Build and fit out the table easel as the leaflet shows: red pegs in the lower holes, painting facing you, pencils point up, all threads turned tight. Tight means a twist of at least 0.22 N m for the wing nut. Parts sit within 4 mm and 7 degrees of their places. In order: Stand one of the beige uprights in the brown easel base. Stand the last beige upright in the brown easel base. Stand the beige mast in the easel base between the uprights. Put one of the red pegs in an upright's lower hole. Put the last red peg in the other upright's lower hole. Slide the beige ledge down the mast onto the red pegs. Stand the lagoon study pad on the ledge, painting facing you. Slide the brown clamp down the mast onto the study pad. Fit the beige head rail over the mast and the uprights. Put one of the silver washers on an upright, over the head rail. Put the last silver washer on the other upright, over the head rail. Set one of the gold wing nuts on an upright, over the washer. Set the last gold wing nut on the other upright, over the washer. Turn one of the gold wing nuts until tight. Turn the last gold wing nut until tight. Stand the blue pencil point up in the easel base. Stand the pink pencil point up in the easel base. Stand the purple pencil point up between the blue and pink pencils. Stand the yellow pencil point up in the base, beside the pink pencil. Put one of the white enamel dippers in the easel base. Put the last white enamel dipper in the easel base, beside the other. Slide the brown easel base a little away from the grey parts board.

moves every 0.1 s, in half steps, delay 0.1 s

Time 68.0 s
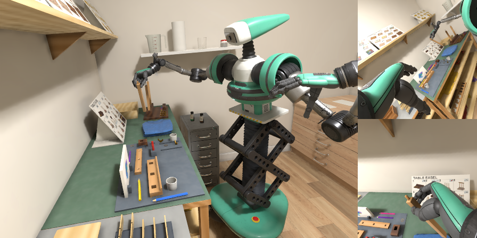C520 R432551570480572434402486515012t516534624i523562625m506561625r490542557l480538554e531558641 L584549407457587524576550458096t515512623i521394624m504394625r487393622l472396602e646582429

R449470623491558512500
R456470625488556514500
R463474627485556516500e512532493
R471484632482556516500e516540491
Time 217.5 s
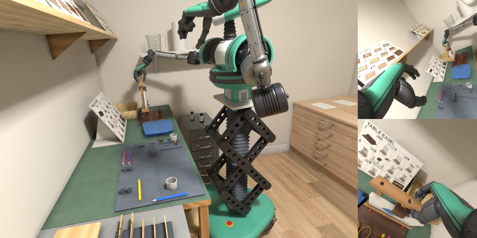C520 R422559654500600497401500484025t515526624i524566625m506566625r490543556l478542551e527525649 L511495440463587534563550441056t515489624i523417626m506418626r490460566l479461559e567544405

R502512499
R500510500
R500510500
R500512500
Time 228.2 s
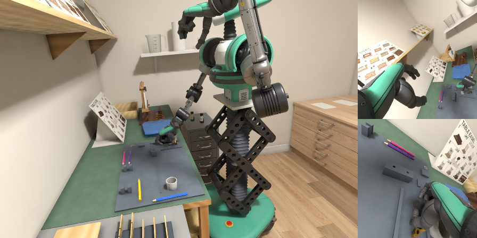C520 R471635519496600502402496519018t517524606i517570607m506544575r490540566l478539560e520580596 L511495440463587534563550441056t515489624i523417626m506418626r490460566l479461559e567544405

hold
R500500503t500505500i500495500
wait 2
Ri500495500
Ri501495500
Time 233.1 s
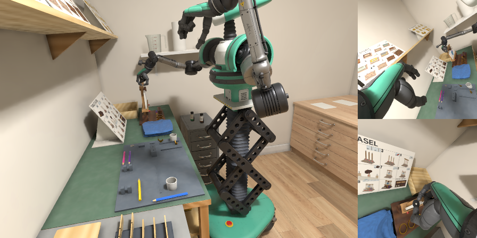C520 R432561612498600501421498561009t518530607i518563609m506545564r490542558l478541552e521540643 L511495440463587534563550441056t515489624i523417626m506418626r490460566l479461559e567544405

R468458628500534500500
R471464629500538500500
R474474632500542500500
R475484634503544500500
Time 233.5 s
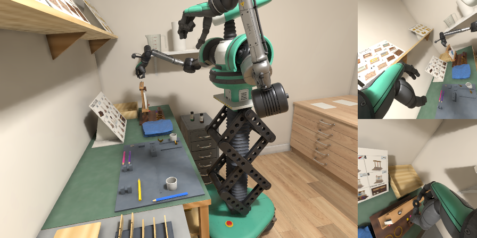C520 R425551641498600500440499580009t518530607i518563609m506545564r490542558l478541552e517536642 L511495440463587534563550441056t515489624i523417626m506418626r490460566l479461559e567544405

R480502627502544499500
R484520612502542499500
R490538587503536500500
R493548560504526502500
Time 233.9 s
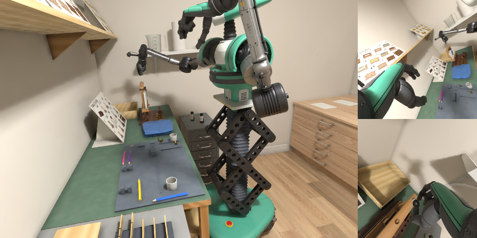C520 R421552666500600500466500594009t518530607i518563609m506545564r490542558l478541552e510534638 L511495440463587534563550441056t515489624i523417626m506418626r490460566l479461559e567544405

R497548532503516500500
R497538512
R498522501
Rt499504498r500501500
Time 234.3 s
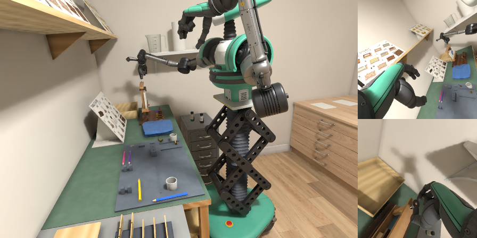C520 R421561672500600501475499597009t518530607i518563609m506545564r490542558l478541552e509536637 L511495440463587534563550441056t515489624i523417626m506418626r490460566l479461559e567544405

R502500499501500502500
hold
hold
hold
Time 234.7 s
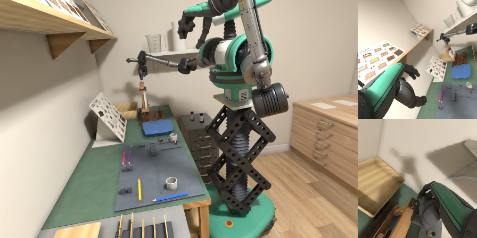C520 R421561672499600501475498597009t517530607i518563609m506545564r490542558l478541552e510536637 L511495440463587534563550441056t515489624i523417626m506418626r490460566l479461559e567544405

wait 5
R500500497
R502504496
R502506496501500502500
R502506496
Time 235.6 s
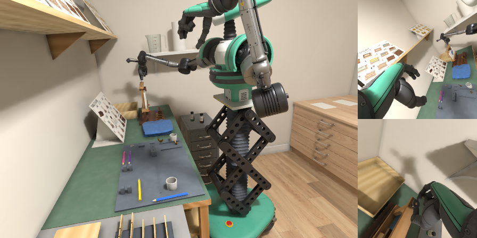C520 R421562671499600501475498597009t517530607i518563609m506545564r490543558l478541552e510537637 L511495440463587534563550441056t515489624i523417626m506418626r490460566l479461559e567544405

R500504497
R502504499
R500506500
R500506500
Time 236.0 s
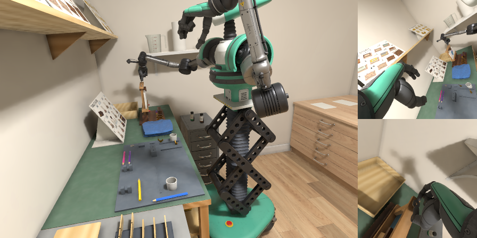C520 R421563671498600502475498597009t517530607i518563609m506545564r490543558l478541552e511537637 L511495440463587534563550441056t515489624i523417626m506418626r490460566l479461559e567544405

R500508500
R500508500
R500508500
R500508500
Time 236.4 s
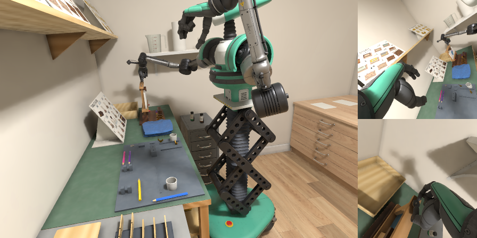C520 R421565671498600502475498597009t517530607i518563609m506545564r490543558l478541552e511538637 L511495440463587534563550441056t515489624i523417626m506418626r490460566l479461559e567544405

R500506500
hold
hold
hold
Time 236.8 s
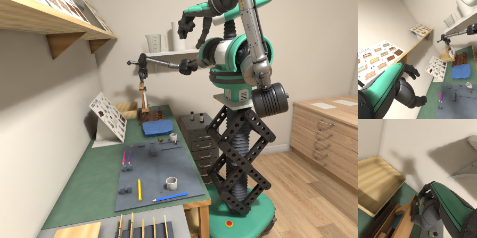C520 R421566671498600502475498597009t517530607i518563609m506545564r490543558l478541552e511538637 L511495440463587534563550441056t515489624i523417626m506418626r490460566l479461559e567544405

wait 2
Rt500502499i500497499
Rt501500500i500499500
Rt500499500i500501500
Rt500498500i500502500
Rt499497500i500503500
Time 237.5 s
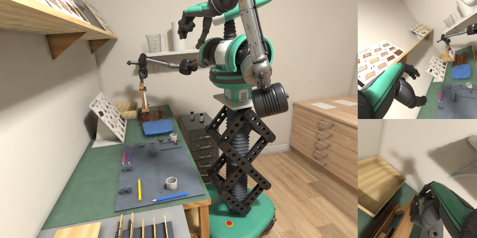C520 R421566671498600502475498597010t517529607i518563609m506545564r490543558l478541552e511538637 L511495440463587534563550441056t515489624i523417626m506418626r490460566l479461559e567544405

Rt499494500i499507499m500499504r500500502l500500502
Rt500496500i499505499m500500506r500500504l500500503
Rm500500506r500498506l501498505
Rm500500505l500499503
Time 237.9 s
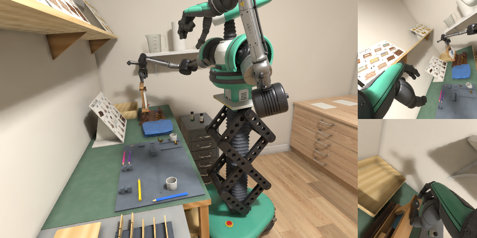C520 R421566671498600502475498597018t517524607i517570608m506544570r490542562l478541556e511538637 L511495440463587534563550441056t515489624i523417626m506418626r490460566l479461559e567544405

Rm500499504r499500502
R502490499500498500500r500500502l500500502
R500476497500494500500r500500502e504484509
R499456488500484500500m500500501e506482511
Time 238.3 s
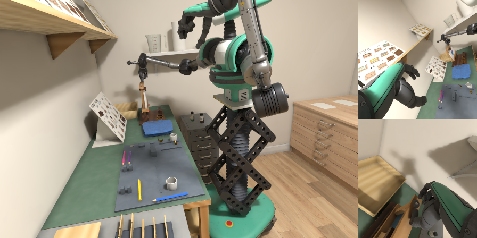C520 R421564670498600502473498596018t517524607i517570608m506543574r490541565l478540558e512537638 L511495440463587534563550441056t515489624i523417626m506418626r490460566l479461559e567544405

R495440474500474500500r500499501e508482511
R489442446500462500500l501499501
R483456413501452502500
R478480384500446500500
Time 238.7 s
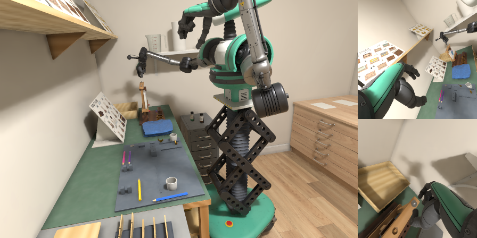C520 R419553661498600502451497587018t517524607i517570608m506544574r490540566l479539560e513535640 L511495440463587534563550441056t515489624i523417626m506418626r490460566l479461559e567544405

R477504372500448500500
R479524368500452500500
R482536369500454500500
R484542372499456498500
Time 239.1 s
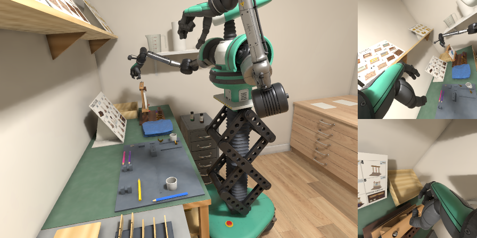C520 R415557635497600502424496565018t517524607i517570608m506544574r490540566l479539560e513539638 L511495440463587534563550441056t515489624i523417626m506418626r490460566l479461559e567544405

R487546372497458500500
R488550374498460501500e490528480
R491552374500460500500e488528477
R492552376500462500500e486530471
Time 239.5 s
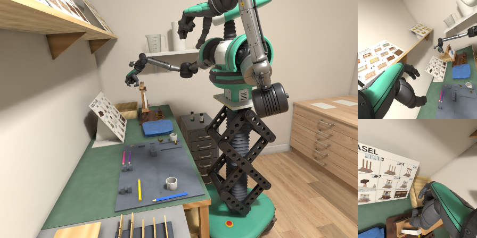C520 R413565612497600501410497544018t517524607i517570608m506544574r490540566l479539560e512544635 L511495440463587534563550441056t515489624i523417626m506418626r490460566l479461559e567544405

R495554376498462501500
R498556377498462501500
R501558377500462500500
R502558379500464500500
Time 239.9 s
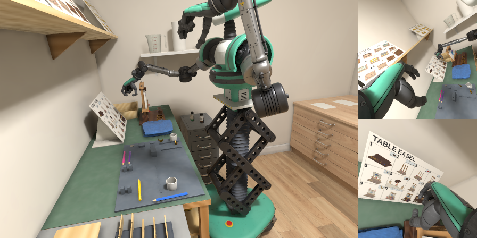C520 R413576587497600500402497519018t517524607i517570608m506544574r490540566l479539560e508550628 L511495440463587534563550441056t515489624i523417626m506418626r490460566l479461559e567544405

R503560380500464500500
R506562381498464501500
R507564382498462501500
R511568384498462501500
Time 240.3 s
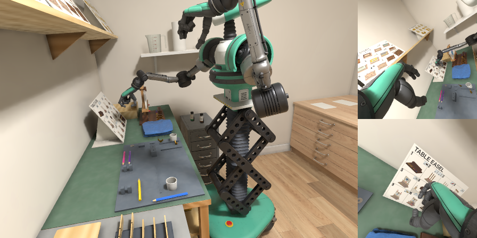C520 R414590560497600500401497490018t517524607i517570608m506544574r490540566l479539560e505559616 L511495440463587534563550441056t515489624i523417626m506418626r490460566l479461559e567544405

R514572388500462500500e487522452
R514578392500464500500
R515584399498464501500
R516590411498466501500
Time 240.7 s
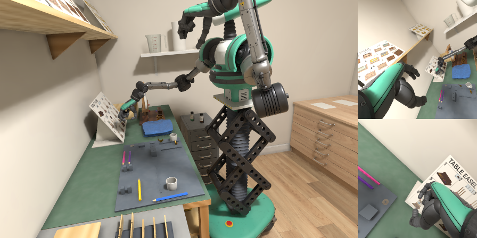C520 R417606538497600499406497465018t517524607i517570608m506544574r490540566l479539560e503563606 L511495440463587534563550441056t515489624i523417626m506418626r490460566l479461559e567544405

R515594426498468501500
R511592447498474501500
R507584470498482501500
R505568486500488500500
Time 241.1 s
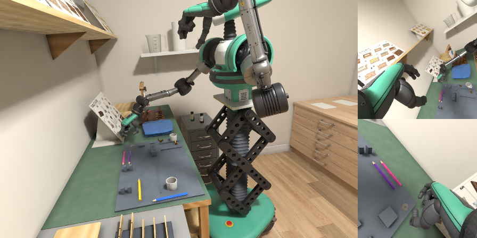C520 R420624526497600499415497448018t517524607i517570608m506544574r490540566l479539560e503567597 L511495440463587534563550441056t515489624i523417626m506418626r490460566l479461559e567544405

R504550495500492500500
R500530500
R500514500498498501500
hold
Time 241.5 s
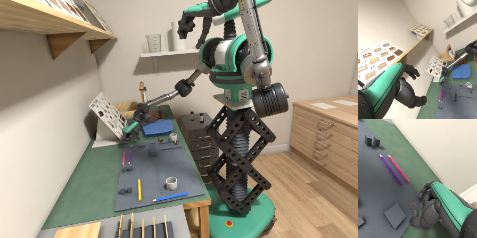C520 R420631525498600498417497444018t517524607i517570608m506544574r490540566l479539560e503568595 L511495440463587534563550441056t515489624i523417626m506418626r490460566l479461559e567544405

hold
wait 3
Ri500501500
R501504502503500500500
R501508502
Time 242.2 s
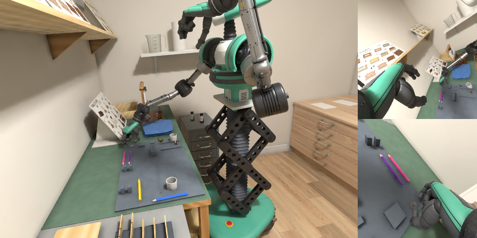C520 R420631525497600498417497444018t517524607i517570608m506544574r490540566l479539560e503568595 L511495440463587534563550441056t515489624i523417626m506418626r490460566l479461559e567544405

R503512500
R503512500
R503512500
R500510500
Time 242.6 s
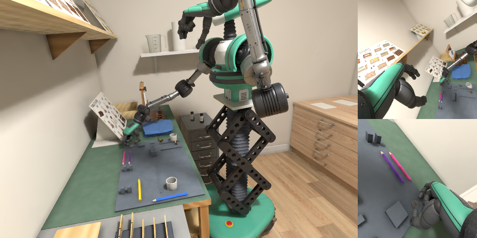C520 R420634525497600499417497444018t517524607i517571608m506544574r490540566l479539560e504569595 L511495440463587534563550441056t515489624i523417626m506418626r490460566l479461559e567544405

R500508500
R500506500
R500506500
R500506500
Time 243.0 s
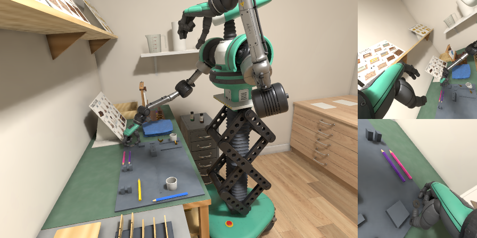C520 R420636525497600499417497444018t517524607i517571608m506544574r490540566l479539560e504569594 L511495440463587534563550441056t515489624i523417626m506418626r490460566l479461559e567544405

R500506500
R500500500t500500499
hold
hold
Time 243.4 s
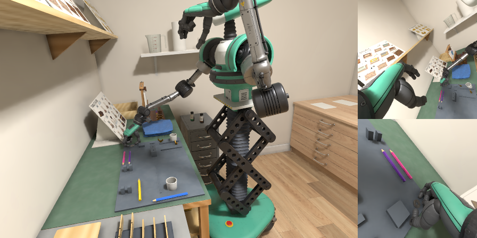C520 R420636525497600499417497444018t517524606i517571608m506544574r490540566l479539560e504569594 L511495440463587534563550441056t515489624i523417626m506418626r490460566l479461559e567544405

hold
Rt500500501
hold
Rt500505501i500495500
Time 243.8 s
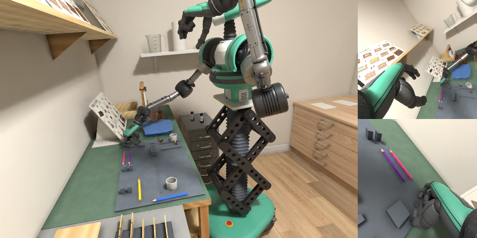C520 R420636525497600499417497444018t517524606i517570608m506544574r490540566l479539560e504569594 L511495440463587534563550441056t515489624i523417626m506418626r490460566l479461559e567544405

Rt500505500
Ri500495500
Ri501495500
Ri501495500
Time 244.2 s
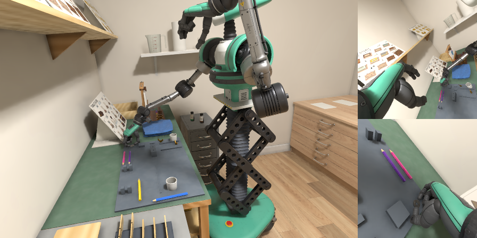C520 R420636525497600499417497444010t517528606i517565608m506543574r490540566l479539560e504569594 L511495440463587534563550441056t515489624i523417626m506418626r490460566l479461559e567544405

Rt501502500i501495500
Rt500501500i500499500
Rt500501499i500498498m500500499r500500499l500500499
Rt500503498i500496497m500500497r500500497l500500497
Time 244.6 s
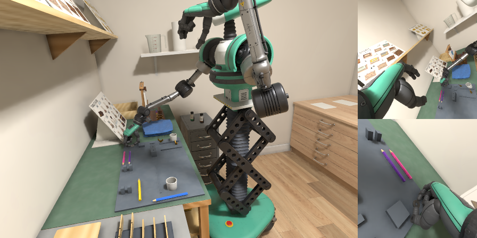C520 R420636525497600499417497444009t517529607i518562608m506543574r490540566l479539560e504569594 L511495440463587534563550441056t515489624i523417626m506418626r490460566l479461559e567544405

hold
Rt500504498i501494498m500500497r500500497l501500497
Rm500500497r500500497l501501497
R500496500m500500497r500500497
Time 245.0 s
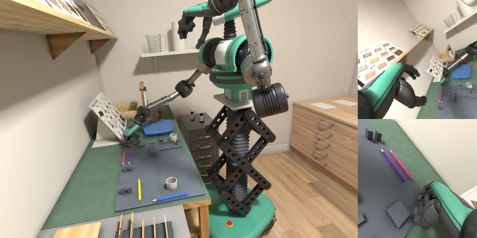C520 R420636525497600499417497444009t518529607i518563608m506544570r490540562l479539556e504569594 L511495440463587534563550441056t515489624i523417626m506418626r490460566l479461559e567544405

R500488500m500500497r500500497l500501498
R500478500
R500468500m500500497r500501498l500501498
R501462502
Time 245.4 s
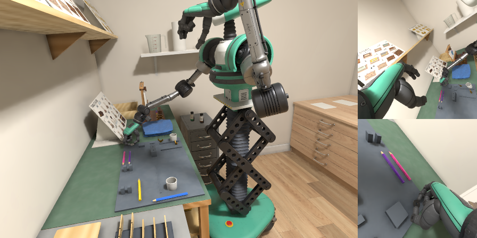C520 R420632525497600499417497444009t518529607i518563609m506544567r490540559l479540553e504569595 L511495440463587534563550441056t515489624i523417626m506418626r490460566l479461559e567544405

R500460500
R500466500502500499500m500501499r499501499
R500474500
R500484500
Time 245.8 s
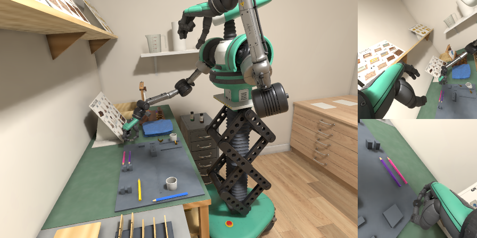C520 R420626525497600500417498444009t518529607i518563609m506544565r490541558l479541552e503568597 L511495440463587534563550441056t515489624i523417626m506418626r490460566l479461559e567544405

hold
R500498500
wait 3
R503486508
R506472515
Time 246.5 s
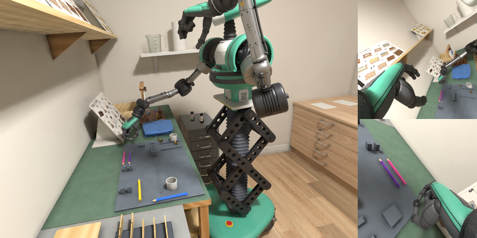C520 R420624525497600500417498444009t518529607i518563609m506545565r490541558l479541552e503567597 L511495440463587534563550441056t515489624i523417626m506418626r490460566l479461559e567544405

R509454533501500502500
R516444548
R517428570
R518418584500502500500
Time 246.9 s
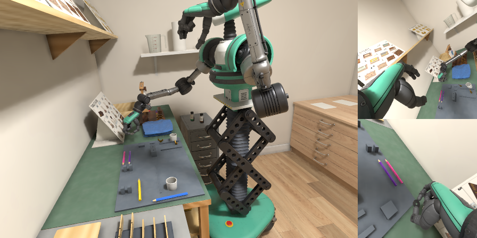C520 R422616531497600501417497444009t518529607i518563609m506545565r490541558l479541552e504566604 L511495440463587534563550441056t515489624i523417626m506418626r490460566l479461559e567544405

R518414594
R518418598502502499500
R515420601
R514422602
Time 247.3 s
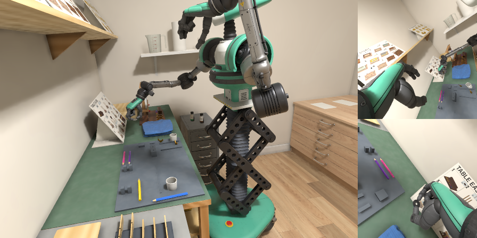C520 R426598552496600501416497446009t518529607i518563609m506545565r490541558l479541552e510557625 L511495440463587534563550441056t515489624i523417626m506418626r490460566l479461559e567544405

R510422604499502498500e532438573
R508424608
R507426610
R505430611499502498500
